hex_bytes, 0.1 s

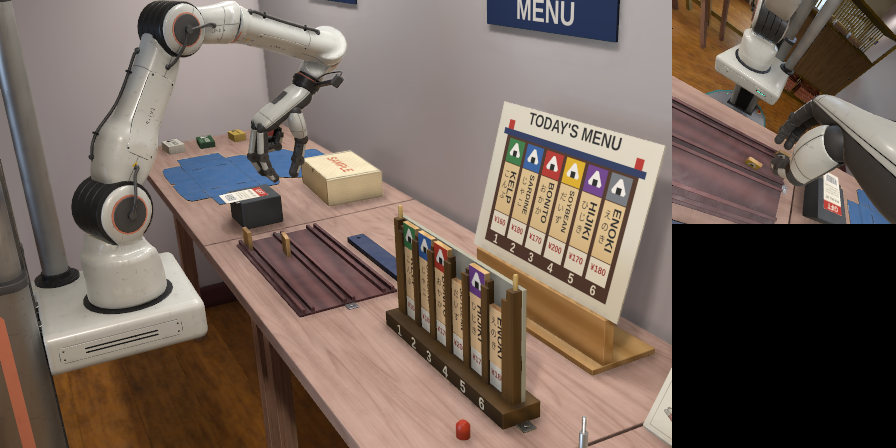R -162 529 1751, 1 100 -2, -94 0 -34, 27, tips 21 42 176, 34 90 178, 9 91 178, -14 58 94, -30 55 84. Base. Camera 732, -3 36 93, 100 8 0

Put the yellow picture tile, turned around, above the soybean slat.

800800800800800800CC9800800800800800800800800800800800800800800800800800800
